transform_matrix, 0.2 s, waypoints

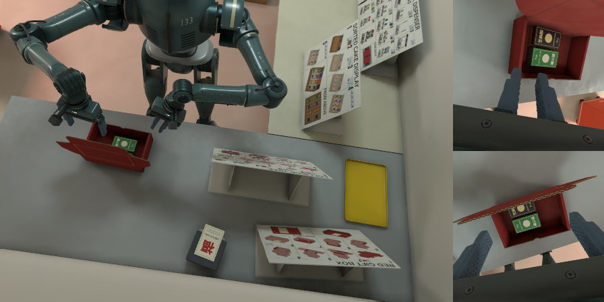R 518 -201 330, 17 -4 -98, -17 -99 1, 100. L 443 -2 227, 27 -43 -86, -16 -90 41, 20. Base. Camera 914 215 1313, -36 3 -93, -11 99 8
right matrix: 0.970 -0.167 0.175 0.518 -0.162 -0.986 -0.039 -0.201 0.179 0.009 -0.984 0.330; gripper: 0.100
left matrix: 0.950 -0.157 0.269 0.443 -0.026 -0.900 -0.434 -0.002 0.310 0.406 -0.860 0.227; gripper: 0.020
base: 0.000 0.000 0.000

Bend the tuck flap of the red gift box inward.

right matrix: 0.970 -0.167 0.175 0.518 -0.162 -0.986 -0.038 -0.201 0.179 0.008 -0.984 0.330
left matrix: 0.951 -0.157 0.268 0.444 -0.026 -0.901 -0.434 -0.002 0.310 0.405 -0.860 0.227
base: 0.001 -0.020 0.057
